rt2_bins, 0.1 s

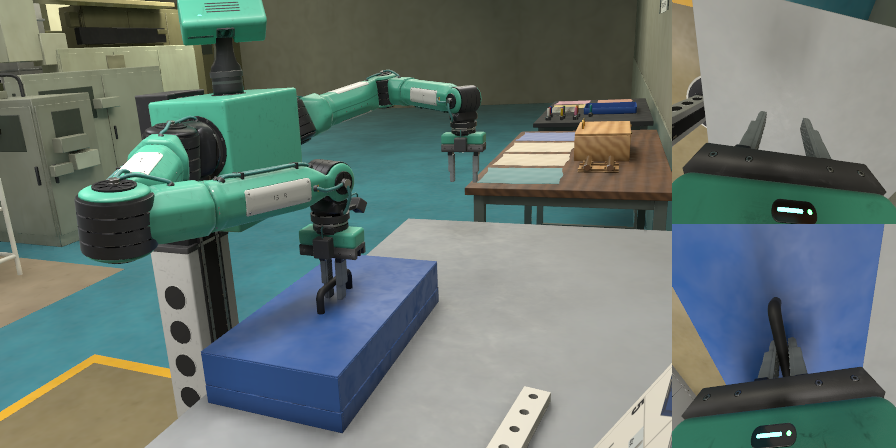R 420 -267 109, -1 0 -100, 100 -2 -1, 14. L 507 404 180, -1 0 -100, 100 0 -1, 50. Base. Camera 871 -1184 526, -42 87 -27, 91 41 -7

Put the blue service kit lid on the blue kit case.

0 128 128 127 128 128 128 239 128 128 128 128 128 128 138 128 128 128
